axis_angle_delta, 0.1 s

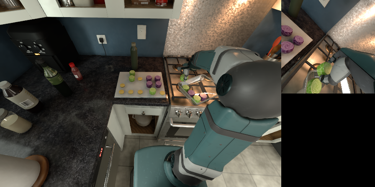R 569 -129 1063, -1 -10 -100, 99 -14 1, 25, tips 15 19 124, 15 73 125, 6 44 65. Base. Head 0 50. Camera 17 173 1539, 64 0 -77, 0 -100 0

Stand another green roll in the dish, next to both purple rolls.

position: -3.2 -5.1 0.0; rotation: -0.08 0.08 -0.99 6.0; gripper: 1.0; thumb: 0.0 0.5 -0.1; index: 0.0 -0.5 -0.1; middle: 0.0 0.0 0.0
base: 0.0 0.0 0.0
